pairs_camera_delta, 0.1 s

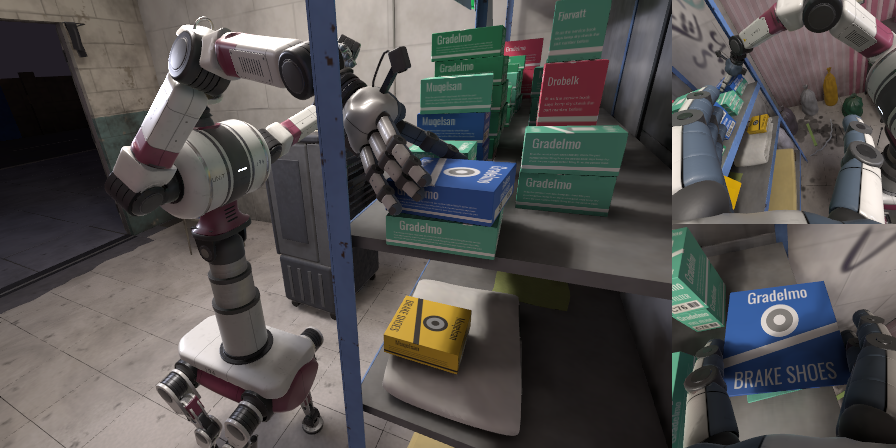R 127 -66 449, 70 68 -24, -60 37 -71, 126, tips 0 -76 145, 23 78 145, 0 70 148, -23 88 140. L -27 -413 953, -27 61 -75, -79 30 53, 126, tips 0 76 145, 23 -74 147, 0 -74 147, -23 -74 147. Camera 523, -8 -92 -39

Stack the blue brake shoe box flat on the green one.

R: position x=+2 y=-4 z=+1 rotation rx=-0.5 ry=+0.1 rz=-0.1 grip=-6 thumb thumb_x=+0 thumb_y=+5 thumb_z=+2 index index_x=+0 index_y=+0 index_z=+0 middle middle_x=+0 middle_y=-4 middle_z=+1 ring ring_x=+0 ring_y=-2 ring_z=+2 | L: position x=+0 y=+0 z=+0
